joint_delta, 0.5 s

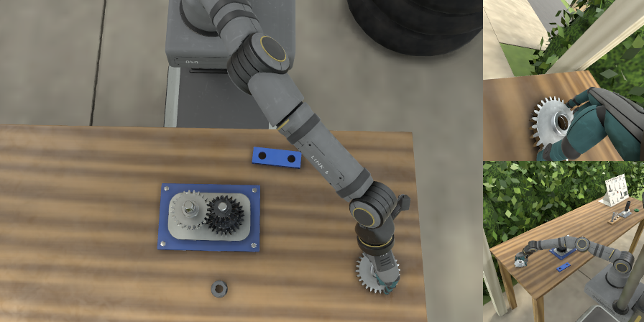R joints -17 78 49 38 -70 44 34, 626 357 10, 0 0 -100, 93 38 0, 52, tips 13 -3 104, 12 85 105, 5 37 56. Torso joints 533. Base. Camera 708 86 1035, -28 -1 -96, -3 100 0

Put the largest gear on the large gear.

R500493503497505509493484t501533498i501469502m500501496 B500500500
